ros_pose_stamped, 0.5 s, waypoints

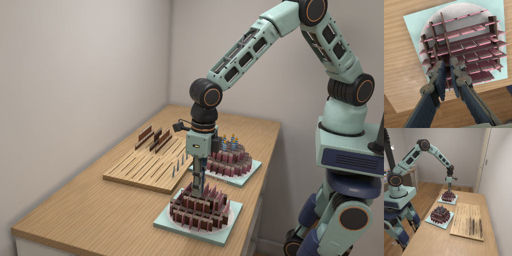R 419 382 113, 0 0 -100, -7 -100 0, 10. Base. Camera 212 1281 669, 24 -90 -37, -96 -28 6
pose: {position: {x: 0.4191, y: 0.3824, z: 0.1133}, orientation: {x: 0.999, y: -0.035, z: 0.000, w: 0.000}}
gripper: {position: 0.0100}
base: {forward: 0.0000, left: 0.0000, turn_left: 0.000}

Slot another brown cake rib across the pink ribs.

pose: {position: {x: 0.5343, y: 0.2361, z: 0.1313}, orientation: {x: 0.971, y: 0.240, z: 0.009, w: 0.011}}
base: {forward: 0.0000, left: 0.0001, turn_left: 0.000}
